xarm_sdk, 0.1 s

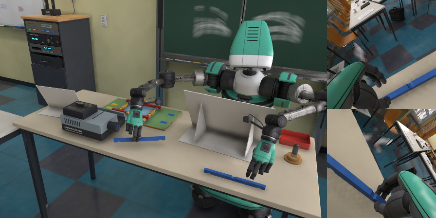R 726 -365 37, 12 -13 -98, 81 58 2, 9, tips 15 34 124, 24 58 125, 6 58 125, -10 43 56, -22 42 51. L 723 187 55, 1 -16 -99, -100 -8 0, 28, tips 15 -25 125, 23 -68 125, 6 -68 125, -10 -40 66, -22 -39 59. Base. Camera 1638 300 715, -79 -44 -42, -50 87 2
right.set_servo_cartesian([726.4, -365.2, 37.0, 178.8, 9.9, 125.3])
right.set_gripper_position(79)
right.move_thumb(15.0, 34.2, 124.2)
right.move_index(24.0, 58.0, 125.4)
right.move_middle(6.2, 58.3, 124.8)
right.move_ring(-10.4, 43.2, 55.7)
right.move_little(-21.9, 41.8, 51.0)
left.set_servo_cartesian([723.1, 187.0, 54.7, -180.0, -9.5, -85.6])
left.set_gripper_position(249)
left.move_thumb(15.1, -25.1, 124.5)
left.move_index(23.5, -68.2, 125.5)
left.move_middle(6.3, -68.3, 125.4)
left.move_ring(-9.9, -40.2, 65.8)
left.move_little(-21.6, -39.4, 59.2)
base.move(0.0, 0.0, 0.0)

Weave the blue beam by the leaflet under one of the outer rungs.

right.set_servo_cartesian([726.3, -365.3, 37.4, 178.7, 10.0, 125.3])
right.set_gripper_position(0)
right.move_thumb(15.9, 47.4, 120.2)
right.move_index(22.4, 50.4, 122.9)
right.move_middle(5.5, 51.3, 122.8)
right.move_ring(-10.6, 43.5, 55.4)
right.move_little(-21.2, 40.9, 51.4)
left.set_servo_cartesian([723.0, 187.6, 55.1, -179.9, -9.5, -85.6])
left.set_gripper_position(246)
left.move_thumb(14.5, -25.1, 124.2)
left.move_index(23.4, -68.7, 124.8)
left.move_middle(6.3, -67.7, 124.9)
left.move_ring(-10.4, -40.2, 65.9)
left.move_little(-21.4, -39.4, 59.2)
base.move(0.1, 0.2, 0.0)
